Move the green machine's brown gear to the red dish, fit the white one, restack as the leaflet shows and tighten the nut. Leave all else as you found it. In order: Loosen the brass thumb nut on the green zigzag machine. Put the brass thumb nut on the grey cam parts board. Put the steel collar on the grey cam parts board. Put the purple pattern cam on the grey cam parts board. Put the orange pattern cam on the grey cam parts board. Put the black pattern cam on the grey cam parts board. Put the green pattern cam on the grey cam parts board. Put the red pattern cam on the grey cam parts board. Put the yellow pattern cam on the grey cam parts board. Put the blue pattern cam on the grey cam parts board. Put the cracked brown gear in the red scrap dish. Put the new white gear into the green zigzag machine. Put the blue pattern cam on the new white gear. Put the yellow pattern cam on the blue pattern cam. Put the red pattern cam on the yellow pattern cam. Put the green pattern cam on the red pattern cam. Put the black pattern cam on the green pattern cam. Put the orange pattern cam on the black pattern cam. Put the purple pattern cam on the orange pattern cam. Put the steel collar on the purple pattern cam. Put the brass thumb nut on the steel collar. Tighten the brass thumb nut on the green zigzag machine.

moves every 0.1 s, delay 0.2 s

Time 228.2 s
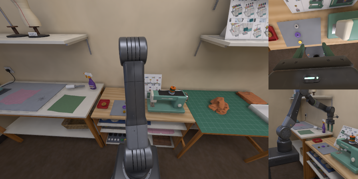C538 R504635415501600500600499494063e499527337

R455525498
R460533498
R467539498
R475545498
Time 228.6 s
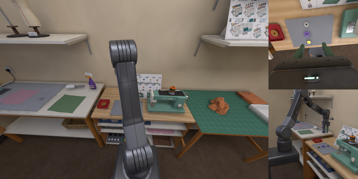C538 R486644414501600500600499494063e492530340

R484549498501499501500
R492551498
R497551499
R500547499500500500500
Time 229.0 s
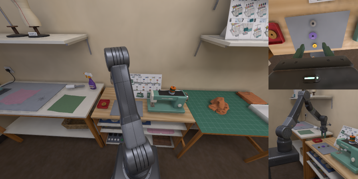C538 R476667414500600500600500495063e482540351

R501540499
R501528499
R501516499
R501507499
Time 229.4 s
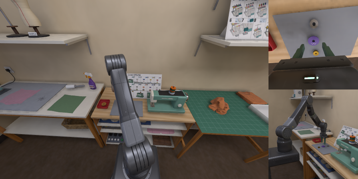C538 R476684414500600499600500495063e479549359

hold
hold
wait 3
R502499499
hold
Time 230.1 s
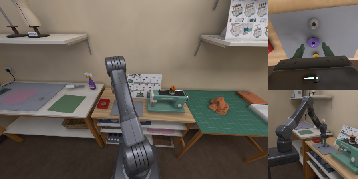C538 R476687414500600500600500495063e478552362

hold
R501500500
hold
hold
R500503499
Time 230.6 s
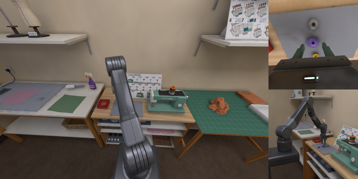C538 R477687414500600500600500495063e479552362

R500509499
R500513499
R501513499
R501510499
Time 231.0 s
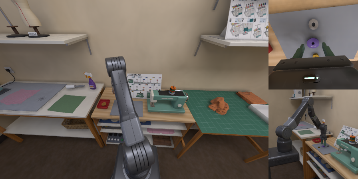C538 R477689414500600500600500495063e478553363

R501506500
R500502500
hold
R500500499500500500460
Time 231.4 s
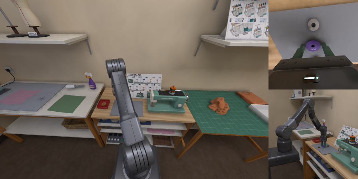C538 R477694414500600500600500495063e477556365

R501500499500500500460
R501499499500500500460
hold
R500499499500500500460
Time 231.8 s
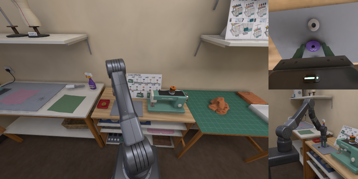C538 R477694414500600500600500495049e477557365

R500499499500500500490
R501499499501500500490
R501499499501500500490
hold
hold
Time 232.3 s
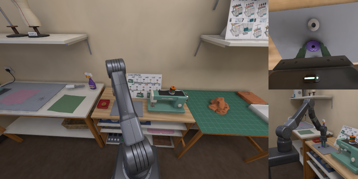C538 R477694414500600500600500495048e477557365

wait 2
R501490499
R501479499
R501464499
R500454499
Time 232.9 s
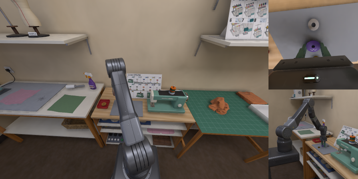C538 R477690414500600500600500495048e478554363

R501447500
R502445500
R507445499
R512447499
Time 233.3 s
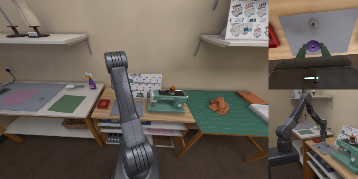C538 R477672414500600501600500495048e481544355

R521450500
R529454500
R538462500
R543469500
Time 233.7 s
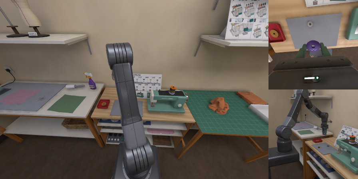C538 R485647414500600501600500495048e490531341

R548475501
R552480501
R553484500
R553485500
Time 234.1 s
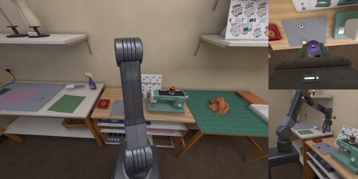C538 R502637415500600500600500495048e498528337

R553485500
R553486500
R553486501
R553486501
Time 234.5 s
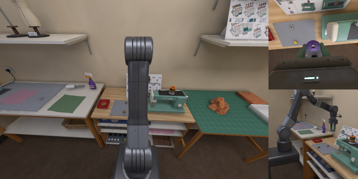C538 R528630415500600500600500495048e509526336

R553486500
R553485500
R552485500
R552486500
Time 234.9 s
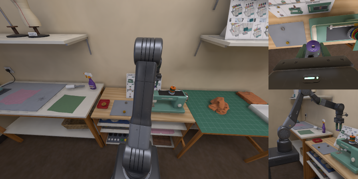C538 R551624416500600500600500495048e518528338

R553487501
R553488501
R552491500
R549493500500500500500
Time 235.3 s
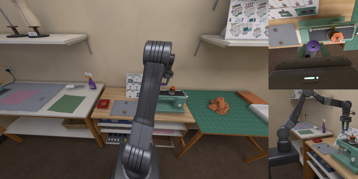C538 R571619417500600500600500495048e526530340

R540496500
R529500500
R516505500
R507508499
